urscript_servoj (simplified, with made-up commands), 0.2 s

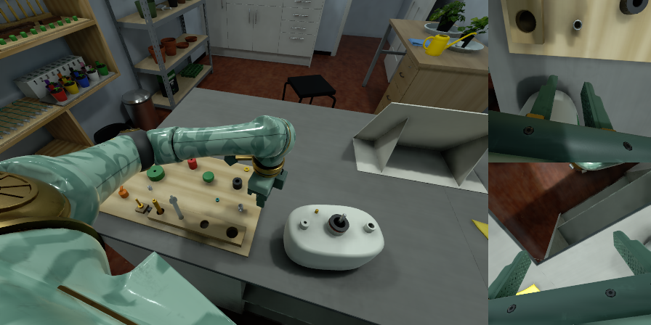R joints 87 78 -90 144 -132 104 -146, 305 -290 189, 0 0 -100, 0 100 0, 110. L joints 57 40 -60 115 108 -129 29, 424 179 127, 1 0 -100, 99 16 1, 32. Torso joints 312. Base. Head 35 47. Camera 141 45 597, 56 39 -74, 57 -82 0
right: servoj([1.5192, 1.3592, -1.5636, 2.5085, -2.3061, 1.8070, -2.5524])
right: rq_move(0)
left: servoj([0.9952, 0.6954, -1.0489, 2.0066, 1.8855, -2.2479, 0.5061])
left: rq_move(180)
set_torso([0.312])
set_base([0.000, 0.000, 0.0000])
set_head([0.6096, 0.8264])

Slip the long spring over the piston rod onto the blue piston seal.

right: servoj([1.5192, 1.3584, -1.5642, 2.5082, -2.3074, 1.8080, -2.5522])
left: servoj([0.8723, 0.8012, -0.9727, 2.0251, 1.7881, -2.1568, 0.3440])
